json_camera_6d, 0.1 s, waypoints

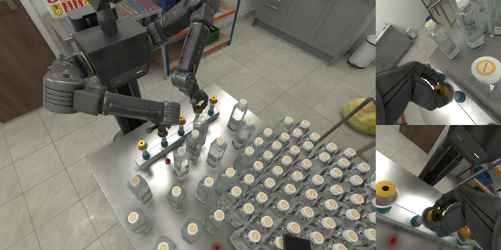R -107 23 776, 4 67 74, -46 -65 60, 21, tips 12 23 104, 21 56 106, 5 56 105, -8 34 54, -18 33 49. L 48 -78 851, -15 62 77, -87 29 -39, 21, tips 13 -22 104, 21 -55 106, 5 -57 106, -8 -34 53, -18 -33 49. Base. Camera 823, 3 -57 -82
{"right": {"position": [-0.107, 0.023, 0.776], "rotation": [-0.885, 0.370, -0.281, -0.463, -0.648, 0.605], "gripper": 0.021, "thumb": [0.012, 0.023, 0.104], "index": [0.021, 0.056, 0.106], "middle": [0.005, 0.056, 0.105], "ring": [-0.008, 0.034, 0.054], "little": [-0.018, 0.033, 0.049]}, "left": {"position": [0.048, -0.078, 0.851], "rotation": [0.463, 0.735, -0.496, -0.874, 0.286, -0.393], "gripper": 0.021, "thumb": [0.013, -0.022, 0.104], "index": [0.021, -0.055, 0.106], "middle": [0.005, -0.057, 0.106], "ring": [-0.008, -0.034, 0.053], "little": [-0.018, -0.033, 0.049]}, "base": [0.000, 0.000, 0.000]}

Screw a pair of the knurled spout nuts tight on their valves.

{"right": {"position": [-0.106, 0.024, 0.775], "rotation": [-0.999, -0.034, -0.009, 0.019, -0.728, 0.685], "gripper": 0.006, "thumb": [0.014, 0.036, 0.101], "index": [0.019, 0.046, 0.103], "middle": [0.005, 0.050, 0.103], "ring": [-0.008, 0.034, 0.052], "little": [-0.017, 0.033, 0.048]}, "left": {"position": [0.048, -0.078, 0.851], "rotation": [-0.025, 0.821, -0.570, -0.986, -0.113, -0.120], "gripper": 0.006, "thumb": [0.014, -0.031, 0.103], "index": [0.020, -0.049, 0.104], "middle": [0.005, -0.051, 0.104], "ring": [-0.008, -0.034, 0.051], "little": [-0.017, -0.034, 0.047]}, "base": [0.000, 0.000, 0.000]}
